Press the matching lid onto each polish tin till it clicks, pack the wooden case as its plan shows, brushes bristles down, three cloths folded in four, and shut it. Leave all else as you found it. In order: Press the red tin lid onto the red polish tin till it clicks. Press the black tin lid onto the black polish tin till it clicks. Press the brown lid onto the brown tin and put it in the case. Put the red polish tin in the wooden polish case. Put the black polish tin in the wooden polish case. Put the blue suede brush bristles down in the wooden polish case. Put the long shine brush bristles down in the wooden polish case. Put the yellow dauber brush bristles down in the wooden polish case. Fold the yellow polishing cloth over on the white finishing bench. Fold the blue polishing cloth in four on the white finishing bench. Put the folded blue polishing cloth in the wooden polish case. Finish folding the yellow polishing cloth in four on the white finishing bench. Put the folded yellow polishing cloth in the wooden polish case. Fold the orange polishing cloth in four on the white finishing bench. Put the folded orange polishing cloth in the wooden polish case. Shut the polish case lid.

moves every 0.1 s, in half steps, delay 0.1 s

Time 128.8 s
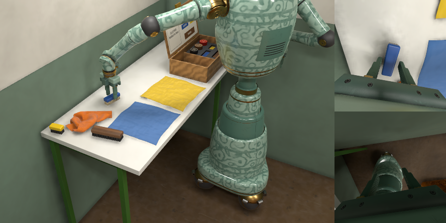C535 R665764752500600500592500461064e710695697 L426763661500600500576500435046e481661653

L500504500
hold
hold
L500500500499500502460
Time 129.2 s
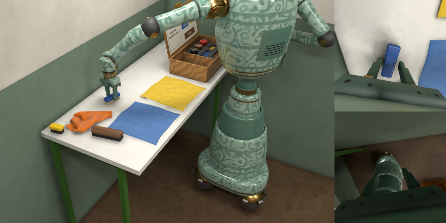C535 R665764752500600500592500461064e710695697 L426763661500600500576500435046e481662653

L500500500500500500460
L500498500500500500462
hold
hold
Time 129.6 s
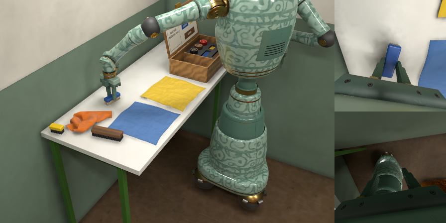C535 R665764752500600500592500461064e710695697 L426763661500600500576500435031e481661653

hold
L502490501
L504476501
L510452503502500501500
L519436508503498500500
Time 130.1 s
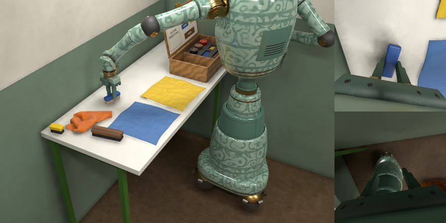C535 R664764752500600500592500461064e710695697 L427760661499600499576500435031e481656650

L543438521501496498500
L569452536501494498500
L584466546501494498500e519446459
L590474548501494498500e519460466
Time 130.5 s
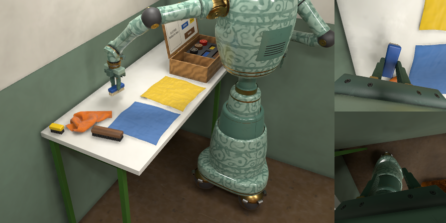C535 R665764752500600500592500461064e710695697 L437749666499600500578501437031e485642641

L592478550500494497500
L590478548500492497500
L592480550498492499500
L592480550500492500500
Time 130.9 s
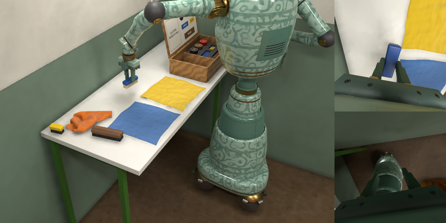C535 R665764752500600500592500461064e710695697 L458743677499600500581501442031e487636637

L592480550501494498500
L590480548501494498500
L592480550501494498500
L592480550501492498500
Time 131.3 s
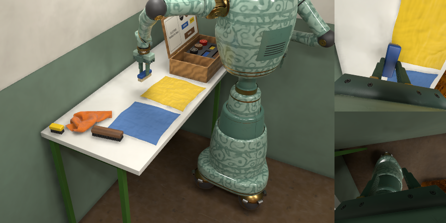C535 R665764752500600500592500461064e710695697 L474739686499600500584501445031e488633637

L592480550500492497500
L589480550498492499500e488526511
L589480547500492500500e487536518
L589480550500492500500
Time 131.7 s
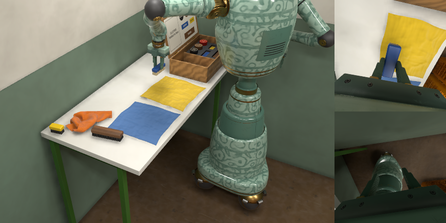C535 R665764752500600500592500461064e710694697 L495735698499600500587501450031e486638639

L587484556501494498500
L582488565501496498500
L572494572
L567498578
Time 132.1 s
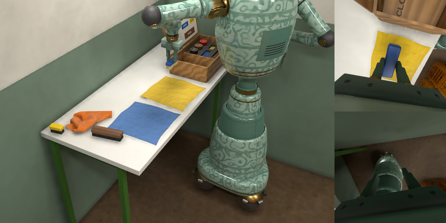C535 R665764752500600500592500461064e710695697 L512732710499600500588501453031e481651650

L565500584
L565500584
L563500583
L565502581501498498500e512552615
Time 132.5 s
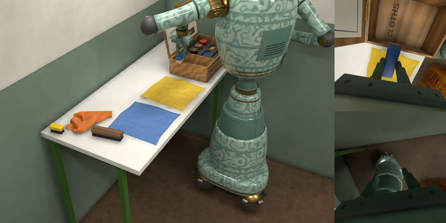C535 R665764752500600500592500461064e710695697 L525732728499600500588501453031e480669672

L563502583e520544615
L563502583
L563506583
L560508583
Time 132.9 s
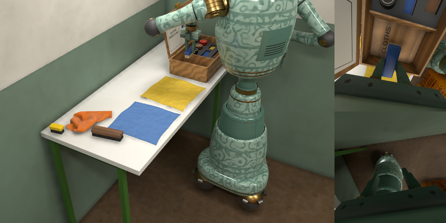C535 R665764752500600500592500461064e710695697 L538733745499600500588501453031e485678696

L558510583
L559512585
L559512585
L559514582
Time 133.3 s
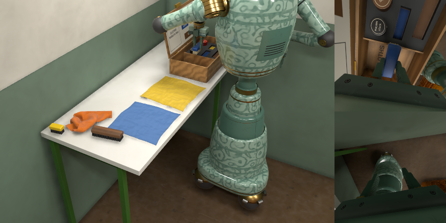C535 R665764752500600500592500461064e710695697 L549735761499600500588501453031e496681716

L553512574501500498500
L543510563e555514550
L530506544e541512532
L519504527
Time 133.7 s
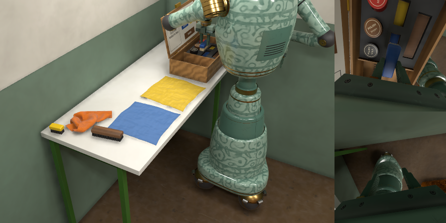C535 R665764752500600500592500461064e710695697 L560738777499600500588501453031e507684727

L508502512
hold
L500500500
hold
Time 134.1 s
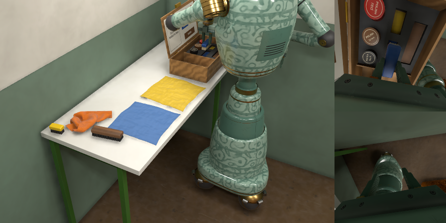C535 R665764752500600500592500461064e710695697 L561738778500600501588501453031e509684728

L500500500
L498502499
L498506499
L497514497
L497520497497502500500
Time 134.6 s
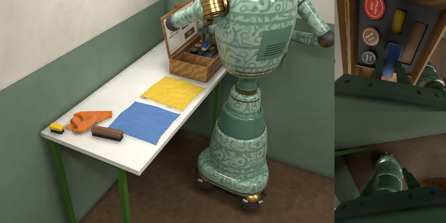C535 R665764752500600500592500461064e710695697 L561740778500600500588500453031e509685727

L497526497
L500528497
L500528497
L498522499
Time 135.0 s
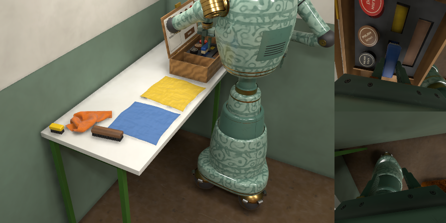C535 R665764752500600500592500461064e710695697 L561745778500600499588500452031e510688726

L500516500
L500510500
hold
hold
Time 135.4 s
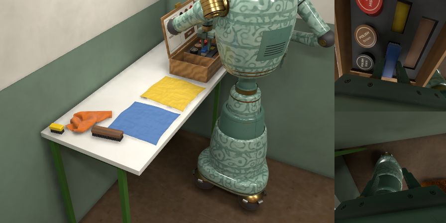C535 R665764752500600500592500461064e710695697 L560748778500600499588500452031e511689726

hold
L500500500
L500504500
L501506498
L501506498
L500506500
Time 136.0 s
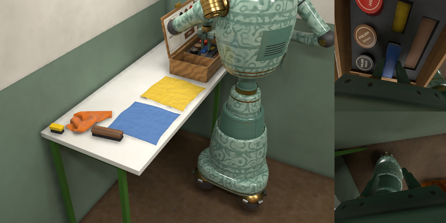C535 R665764752500600500592500461064e710695697 L560749778500600499588500452031e511690725

L498506499
L498506499
L500506500
L500506500
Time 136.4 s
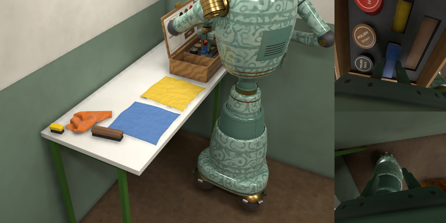C535 R665764752500600500592500461064e710695697 L560750778500600499588500453031e511690725

L501506498
L501506498
L500506500
L500500500
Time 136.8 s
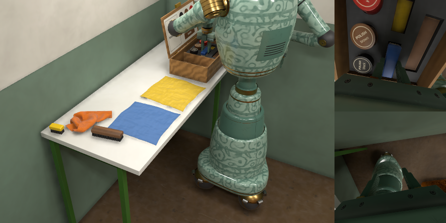C535 R665764752500600500592500461064e710695697 L560752778499600499588500452031e512691725

hold
hold
hold
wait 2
L500500500500500500510
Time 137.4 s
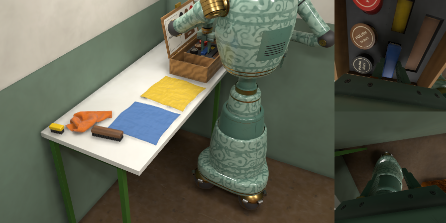C535 R665764752500600500592500461064e710695697 L560752778500600499588500452031e512691725

L500500500500500500509
hold
hold
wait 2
L500490500
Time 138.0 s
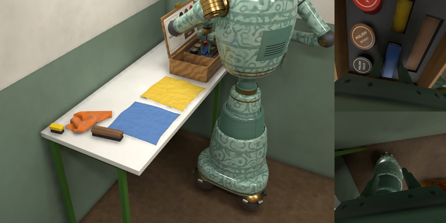C535 R665764752500600500592500461064e710695697 L560752778500600499588500452040e512691725

L500480500
L500466500
L498452496501498498504
L489444485501494498500
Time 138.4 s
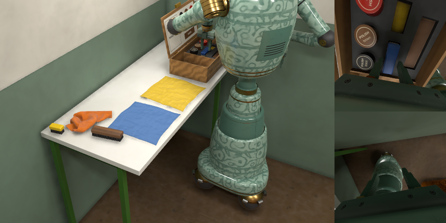C535 R665764752500600500592500461064e710695697 L560745778500600500588500453044e509688726

L478448473500490500506
L465466457500486500500
L459484446500482500506
L454494440500480500500
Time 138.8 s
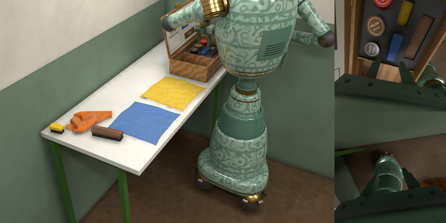C535 R665764752500600500592500461064e710695697 L554737770500600501592500462056e500683720

L456496441500480500505
L459498446500482500500
L464498453497484500500
L473498467497488500500
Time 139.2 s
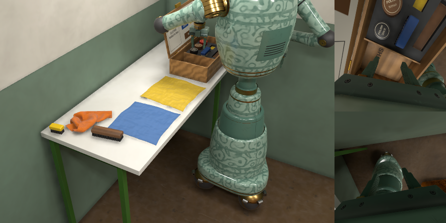C535 R665764752500600500592500461064e710695697 L545737758500600501597500474061e492681709

L484498481
L494500492500498500500
hold
hold
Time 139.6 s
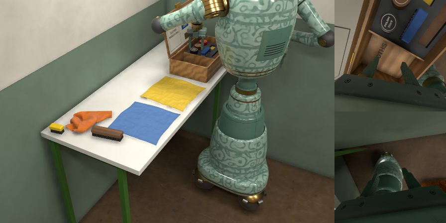C535 R665764752500600500592500461064e710695697 L543737756500600500597500477061e490680706

L500498500
hold
B497505500
B492513500
B486521499
B481528499
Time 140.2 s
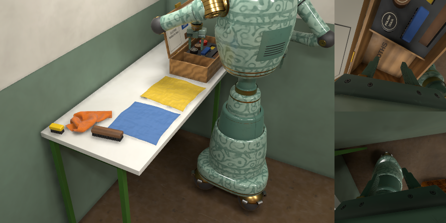C535 R663765750500600500592500461064e707695692 L542737753500600500597500477061e487680702

B479532499
B478534500
B480531500
B483527500
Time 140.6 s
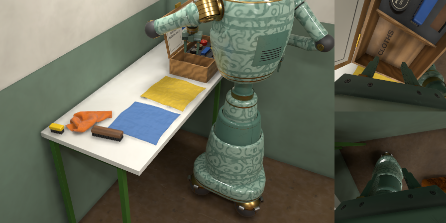C535 R655764735500600500592500461064e699695678 L534737739500600500597500477061e479680688

B487519499
B493511499
hold
hold
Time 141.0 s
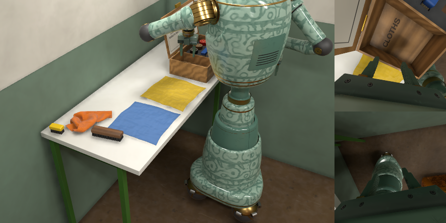C535 R651764727500600500592500461064e696695672 L529737731500600501597500477061e476680682

hold
hold
hold
hold
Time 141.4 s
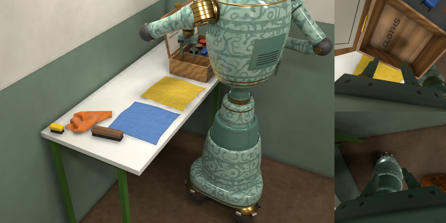C535 R651764728500600500592500461064e696695673 L530737732500600500597500477061e476680683

hold
L494500492500496500500
L486500480500492500500
L472502463500486500500
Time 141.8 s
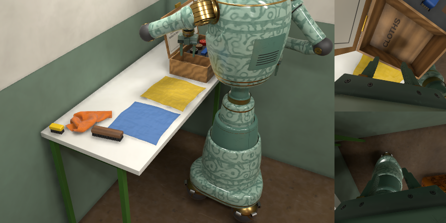C535 R651764728500600500592500461064e696695673 L529737731500600500598500479061e475679681

L459502449500478500500
L448504435500472500500
L442506424500470500500
L437506420500468500500
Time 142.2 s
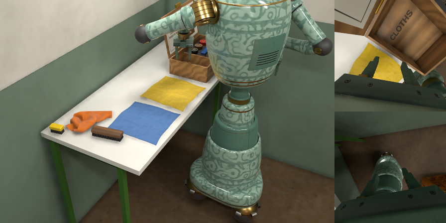C535 R651764728500600500592500461064e696695673 L520737719500600501600500495061e469676664

L438504421499466502500
L438504421497466500500
L438504421498466499500
L438506421500468500500
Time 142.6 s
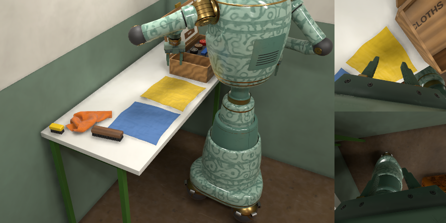C535 R651764728500600500592500461064e696695673 L507738703500600500598500519061e465666643

L438506421499468502500
L440506420499470502500
L443506419500472500500
L443506419500474500500
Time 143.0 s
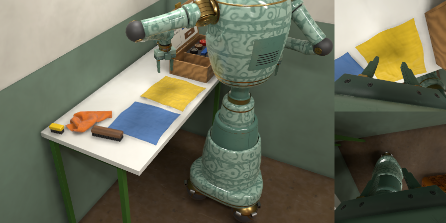C535 R651764728500600500592500461064e696695673 L494740686500600500591500541061e467651625

L443506419500474500500
L443506419500474500500
L444508418500474500500
L442508417499474502500
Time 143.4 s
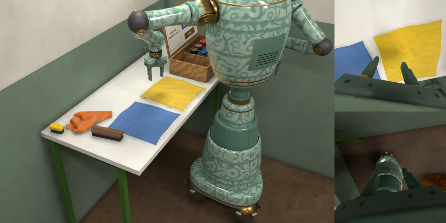C535 R651764728500600500592500461064e696695673 L483741669500600500582500558061e472637615

L442506417499474502500
L444506418500474500500e524462475
L444508418500474500500e521470478
L443508419500474500500e517476483
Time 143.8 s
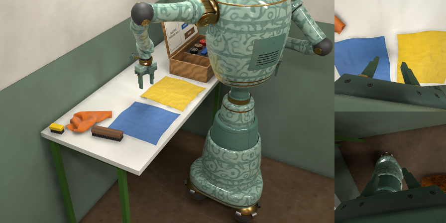C535 R651764728500600500592500461064e696695673 L471743652500600500569500572061e477628610

L441506418500474500500
L443506419500474500500
L444508418499474502500
L447508418499478502500
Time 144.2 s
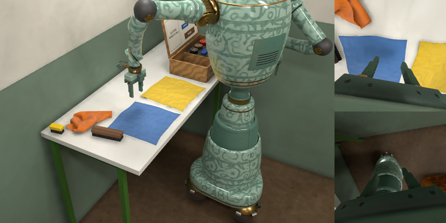C535 R651764728500600500592500461064e696695673 L458745633500600500552500585061e479625609

L448508413500482500500
L449510415500486500500
L452512414500490500500
L453512413500490500500
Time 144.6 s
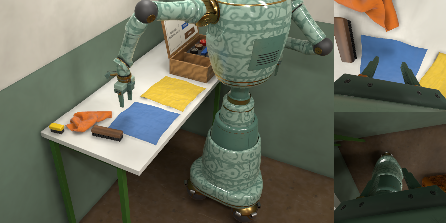C535 R651764728500600500592500461064e696695673 L447747615500600500542500591061e480629605

L453512413500490500500
L453512413499490502500
L455512414497492500500
L460510421497492500500e501550493
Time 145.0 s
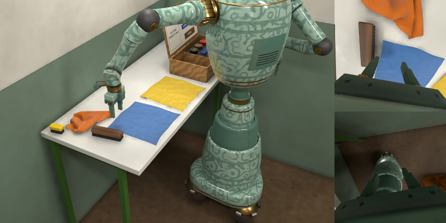C535 R651764728500600500592500461064e696695673 L438750599500600500537500593061e481638602

L463508432500492500500e505554491
L475506452500494500500e505542494
L483504470499496502500e503528497
hold
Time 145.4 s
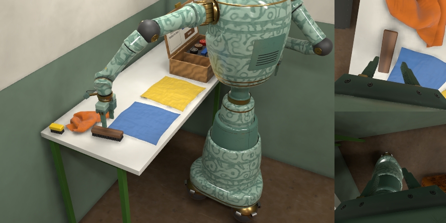C535 R651764728500600500592500461064e696695673 L432752587500600501532499595061e482647601

hold
L500500500
hold
hold
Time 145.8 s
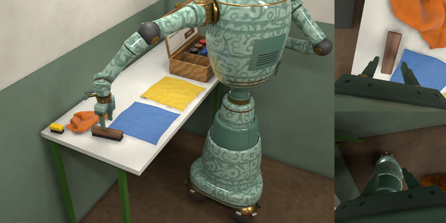C535 R651764728500600500592500461064e696695673 L431752586500600500532500595061e482647601

L499500502e513512485
Re499500502 L500504500e528530474
L501512498e537548469
L503522497500498500496e538564474
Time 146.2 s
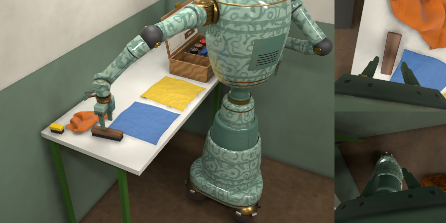C535 R651764728500600500592500461064e696695673 L431753586500600500532500595061e486652597

L501530498e525562490
L501534498500498500500e518558500
L500530500500498500500e515554505
L503526500e512544505
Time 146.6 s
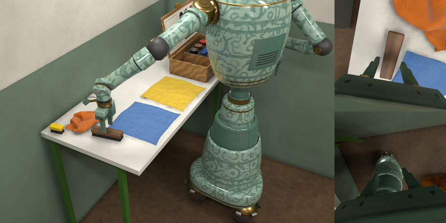C535 R651764728500600500592500461064e696695673 L431759586500600500531500595057e491665596

L502518501500498500500e505528507
L502510501498500499497e500516506
L500504500
L500500500500500500500
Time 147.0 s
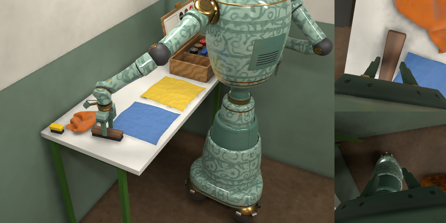C535 R651764728500600500592500461064e696695673 L431762586501600500530500595054e492669597

hold
hold
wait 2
L500500500500500500460
L500500500500500500460
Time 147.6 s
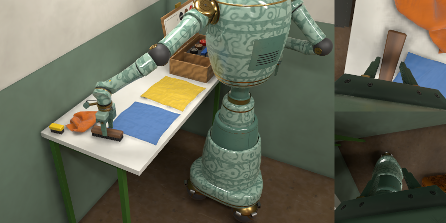C535 R651764728500600500592500461064e696695673 L431762586500600500530500595054e492669597

L500500500500500500460
L500500500500500500490
L500498500500500500490
L500498500500500500490
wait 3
L500500500
hold
hold
L504490501
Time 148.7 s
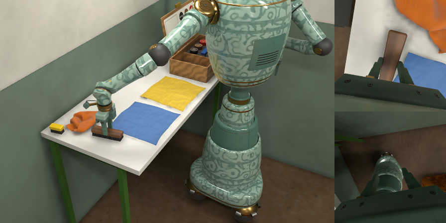C535 R651764728500600500592500461064e696695673 L431762586500600500530500595041e492669597

L506476502e516484482
L512454508e523470470
L517436517499502502500e528454461
L530438539500514500500
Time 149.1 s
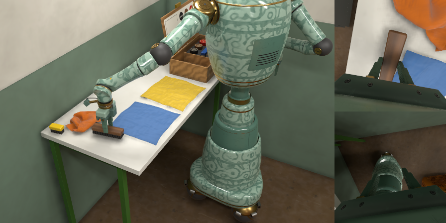C535 R651764728500600500592500461064e696694673 L433756587500600500530500595041e496663591

L540452561500524500500
L549468578500530500500
L552480587501534498500
L554484588501534498500
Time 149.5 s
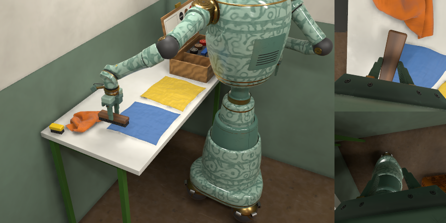C535 R651764728500600500592500461064e696695673 L441747600499600499546501589041e502653585

L554486588501534498500
L552486590501534498500
L554486591501534498500e497484500
L555484589501534498500e496492502
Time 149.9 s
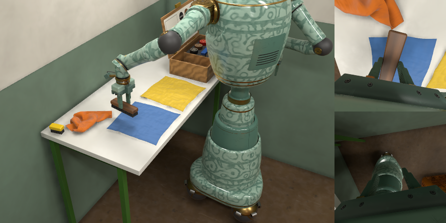C535 R651764728500600500592500461064e696695673 L452744618500600499566501575041e503648585

L554484588501534498500e490496505
L554484588501534498500e480494512
L554484588500534500500e472496518
L552484590500534500500e463494521
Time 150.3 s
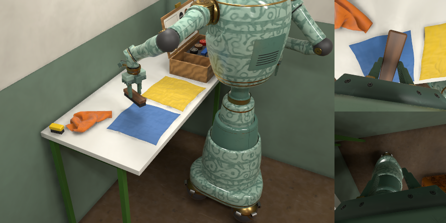C535 R651764728500600500592500461064e696695673 L465740638499600500584501554041e499647587

L554486588501534498500e457500529
L552484587501534498500e452502535
L552484587500534500500e445508545
L557484588500534500500
